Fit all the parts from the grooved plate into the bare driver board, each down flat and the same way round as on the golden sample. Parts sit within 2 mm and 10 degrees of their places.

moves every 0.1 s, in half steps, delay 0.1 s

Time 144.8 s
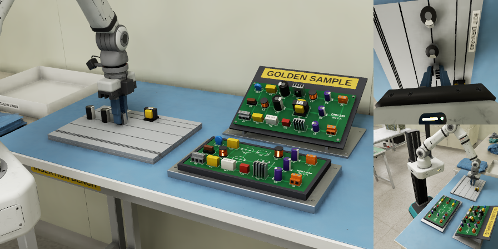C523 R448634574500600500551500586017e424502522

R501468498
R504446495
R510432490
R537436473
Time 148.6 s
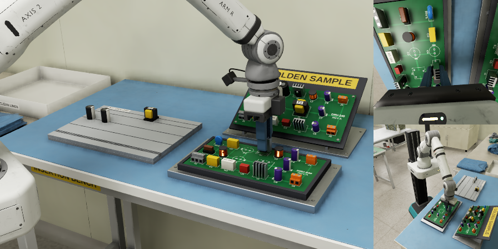C523 R538628510504600498552500585017e469511484

hold
hold
R502494501
R502486501
R502482501
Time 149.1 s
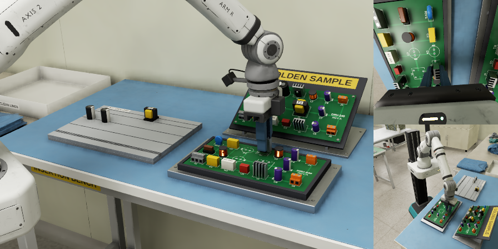C523 R539628511504600498552500585017e469511484

R499484502
R502490501
hold
hold
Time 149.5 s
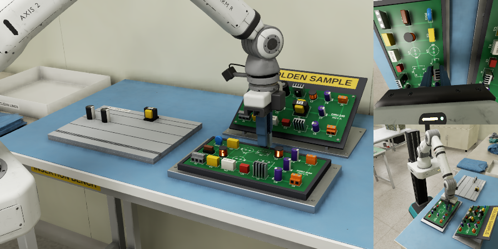C523 R539625511504600498552500585017e468510484

hold
R496502502
R495504503
R496508502
R500510500
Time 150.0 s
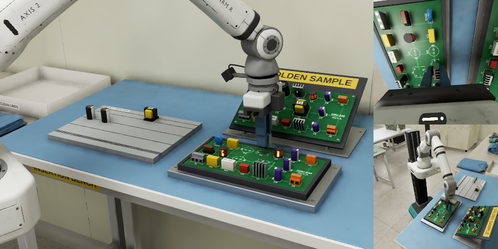C523 R538626511504600498552500585017e468510484

R500512500
R500512500
hold
R498504499
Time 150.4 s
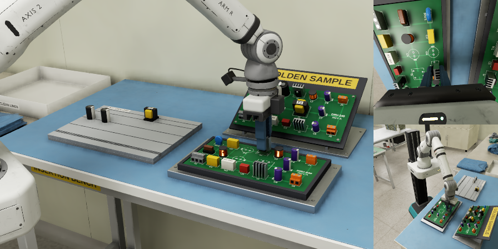C523 R538628511504600498552500585017e469511484

hold
R498504499
R500508500
R500512500
hold
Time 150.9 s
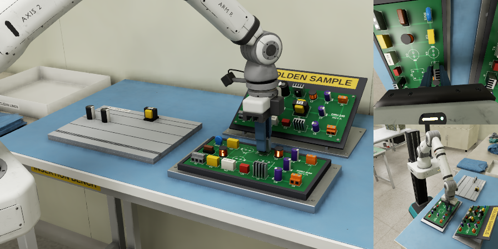C523 R538628511504600498552500585017e469511484

hold
R500498500
R500486500
R500480500
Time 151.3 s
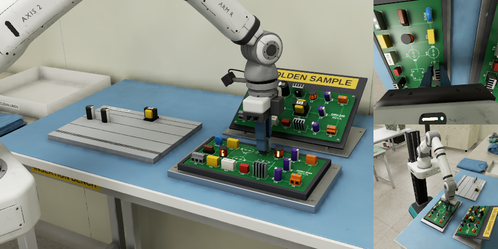C523 R538628511504600498552500585017e469511484

R498480499
hold
hold
hold
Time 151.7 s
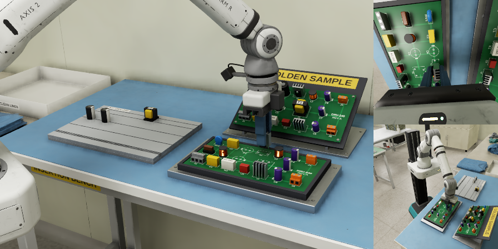C523 R538625511504600498552500585017e468509484

R499506502
R497514503
R499516502
R500514500
R498508499
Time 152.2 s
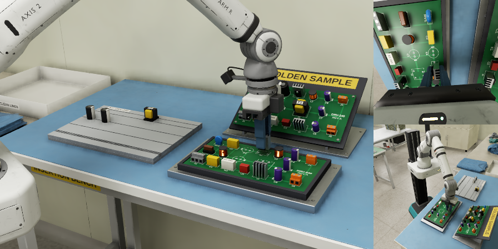C523 R538627512504600498552500585017e469511484

hold
R498502499
hold
R500506500
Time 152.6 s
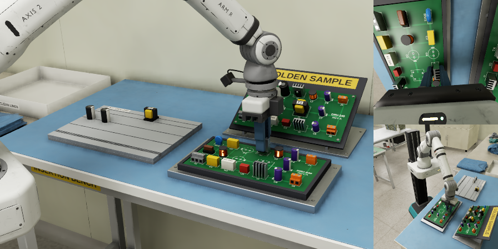C523 R538629512504600498552500585017e469511484

R500508500
hold
hold
R500502500500500500510
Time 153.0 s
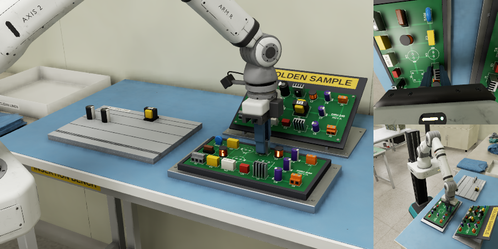C523 R538630512504600498552500585017e470512485

R500502500500500500509
hold
hold
R500498500
R500486500
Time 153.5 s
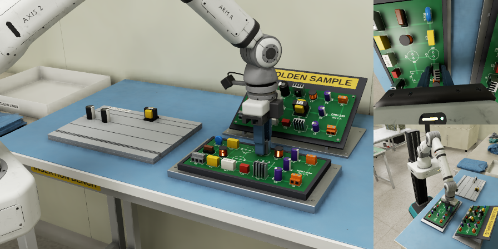C523 R538630512504600498552500585026e470512485

R500472500
R496452502
R488440506
R464442525
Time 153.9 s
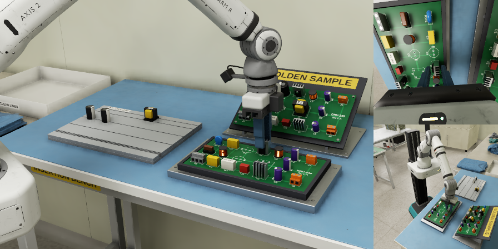C523 R537624512504600498552500585026e468509484

R436456544
R418476557
R411492559500500503503
R411500559
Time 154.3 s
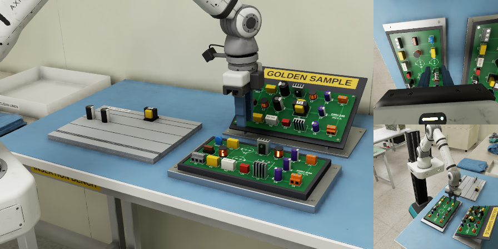C523 R526615520504600498552500585026e458500487

R411504562
R411504562
R410504561
R411502559502500501500
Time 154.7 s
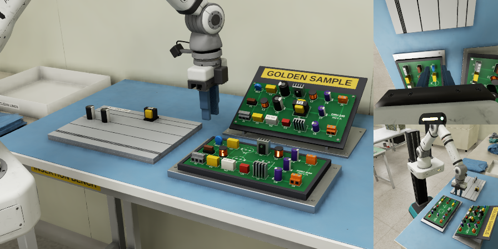C523 R506616533503600498552500585029e449495493

R411504559503500503503
R410504561
R411504562
R411502562
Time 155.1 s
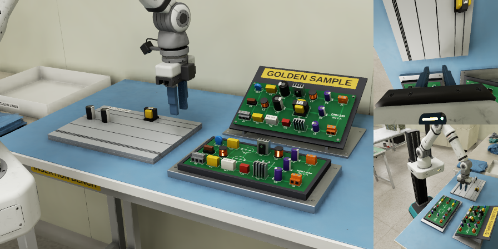C523 R487616546502600499552499585032e440492500

R411502559500498503500
R411504559
R410504561502500501503
R411504562
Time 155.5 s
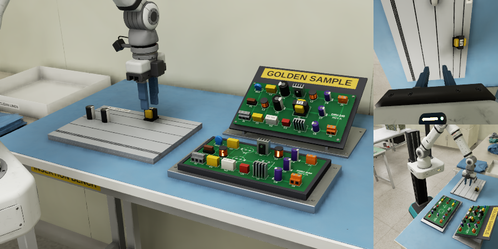C523 R468617559501600499552500586032e430491507

R413502560
R414506559500500503500
R416512556
R428518547
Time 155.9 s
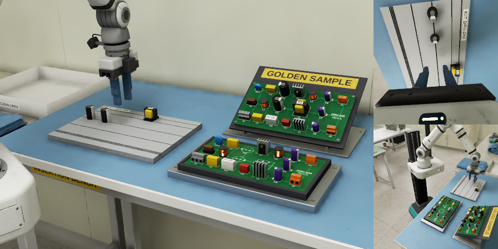C523 R449618572501600500552500585035e421493514

R447522537502500501500
R468526520
R484522510
R495512503
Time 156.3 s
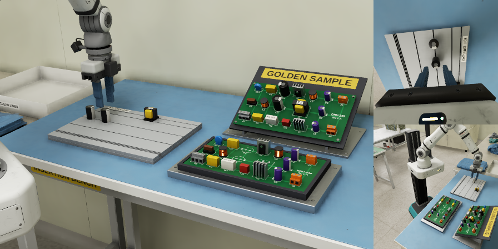C523 R437623580500600500552500585035e416496520

hold
hold
R500508500
R500520500500498500500
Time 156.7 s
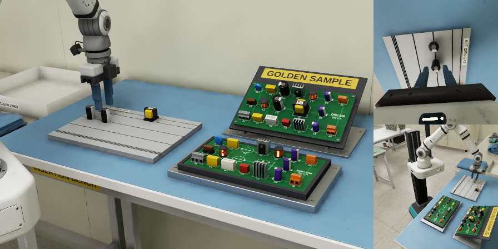C523 R436625580500600500552500585035e416497521

R502528501
R502530501
R500526500
R498518499
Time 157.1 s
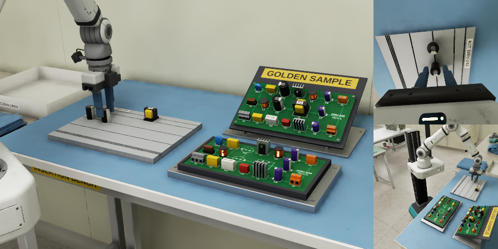C523 R436631580500600500551500586035e417500523

hold
R500502500
hold
R500500500500500500465
hold
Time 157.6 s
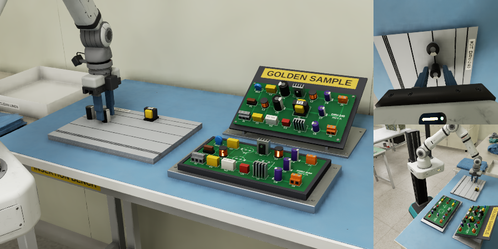C523 R436632580500600500551500586035e417502525

hold
hold
hold
hold
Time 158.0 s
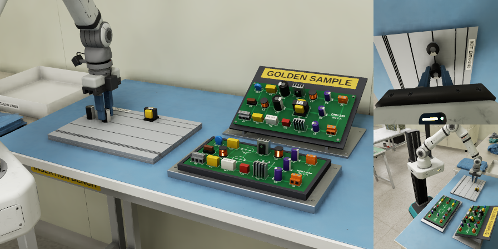C523 R436632580500600500551500586024e417502525

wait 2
R500486500
R501468498
R504446495500504500500
R513432490500514500500
